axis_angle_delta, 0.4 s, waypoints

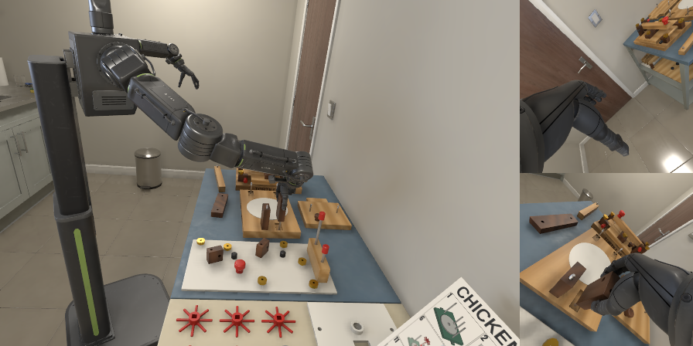R 483 -467 984, 1 0 -100, 44 90 1, 39, tips 13 11 104, 21 63 106, 5 63 105, -9 36 47, -18 35 43. L 532 532 1203, 0 0 -100, -82 57 0, 81, tips 13 10 103, 18 -89 104, 3 -90 105, -11 -90 102, -24 -88 86. Base. Camera -93 -1118 1469, 54 74 -41, 83 -55 10

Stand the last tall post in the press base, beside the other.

right position: -0.1 0.0 -3.2; rotation: -0.97 -0.20 -0.11 0.1; gripper: 2.5; thumb: 0.1 1.7 -0.3; index: -0.2 -0.9 -0.2; middle: 0.0 -0.7 -0.2; ring: 0.0 0.0 0.0; little: 0.1 -0.1 0.1
left position: 0.0 0.0 0.0; rotation: 0.06 0.94 0.35 0.3
base: 0.0 0.0 0.0
